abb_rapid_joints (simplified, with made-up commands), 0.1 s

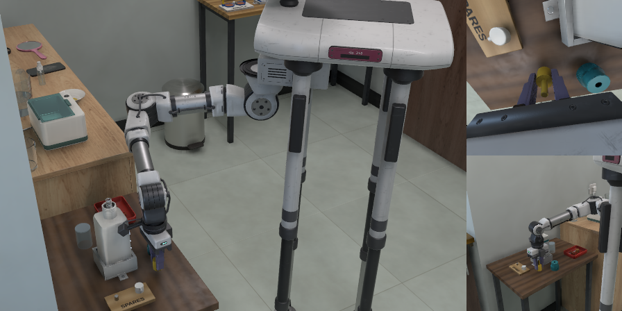R joints -11 88 -102 105 -95 79 -104, 460 431 44, 0 0 -100, 65 -76 0, 27. Torso joints 601. Base. Camera 26 1685 1204, 15 -84 -53, -98 -18 1
MoveAbsJ [-10.7,87.7,-102.1,105.1,-95.4,79.1,-103.8], v10, fine, tool0;
g_MoveTo 26.6;
Set_torso [600.9];
Set_base [0.0,0.0,0.0];

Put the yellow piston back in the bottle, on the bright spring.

MoveAbsJ [-9.7,90.8,-97.3,106.0,-91.1,83.0,-104.7], v300, fine, tool0;
g_MoveTo 22.7;
Set_torso [603.7];
Set_base [-0.2,0.1,0.0];
